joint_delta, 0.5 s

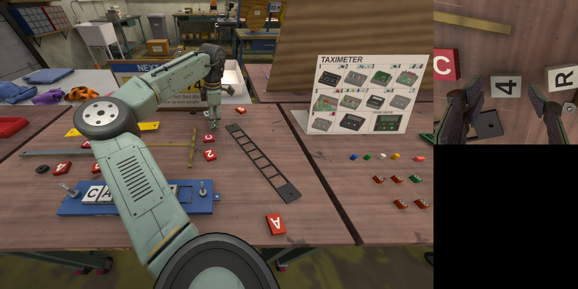R joints -46 109 84 85 -108 -97 -141, 780 14 36, 0 0 -100, 98 18 0, 64. Torso joints 549. Base. Head 0 45. Camera 237 0 421, 71 0 -71, 0 -100 0

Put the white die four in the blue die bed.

R499494503505505505496471 B500500500
